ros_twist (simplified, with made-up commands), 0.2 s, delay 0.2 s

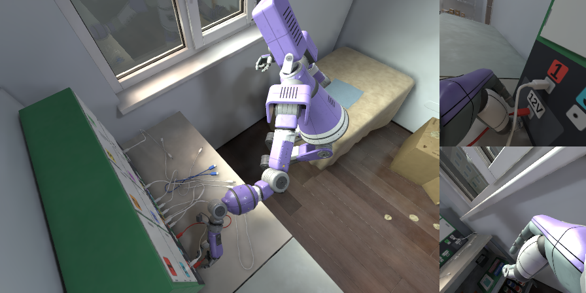R 277 -282 127, 22 91 -36, 97 -24 0, 13, tips 15 27 124, 15 66 125, 6 44 74, -10 41 66. L 296 838 48, 48 59 -64, 77 -63 0, 13, tips 15 -28 125, 15 -68 126, 7 -44 74, -10 -40 66. Base. Camera 134 865 1006, 22 -50 -84, -95 -29 -7

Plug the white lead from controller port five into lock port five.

right_twist: {linear: {x: 0.000, y: 0.000, z: 0.000}, angular: {x: 0.00, y: 0.00, z: 0.00}}
right_gripper: {position: 0.012}
right_thumb: {thumb_x: 0.000, thumb_y: 0.000, thumb_z: 0.000}
right_index: {index_x: 0.000, index_y: 0.000, index_z: 0.000}
right_middle: {middle_x: 0.000, middle_y: 0.000, middle_z: 0.000}
right_ring: {ring_x: 0.000, ring_y: 0.000, ring_z: 0.000}
left_twist: {linear: {x: -0.032, y: -0.031, z: 0.025}, angular: {x: 0.00, y: 0.00, z: 0.00}}
left_gripper: {position: 0.012}
left_thumb: {thumb_x: 0.000, thumb_y: 0.000, thumb_z: 0.000}
left_index: {index_x: 0.000, index_y: 0.000, index_z: 0.000}
left_middle: {middle_x: 0.000, middle_y: 0.000, middle_z: 0.000}
left_ring: {ring_x: 0.000, ring_y: 0.000, ring_z: 0.000}
cmd_vel: {linear: {x: 0.000, y: 0.000}, angular: {z: 0.00}}
